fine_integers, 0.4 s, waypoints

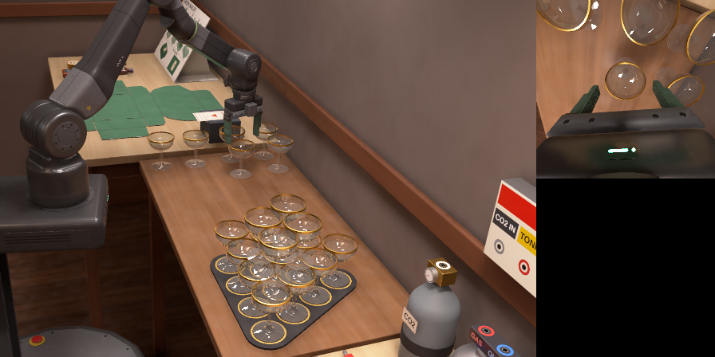R 562 294 132, 0 0 -100, 86 51 0, 96. Base. Camera 288 -1489 908, 18 87 -45, 98 -17 6
56210,29417,13209,15593,27215,14,9637,0,0,0

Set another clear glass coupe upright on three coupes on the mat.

56211,29391,10065,15597,27222,-19,9637,5,4,0
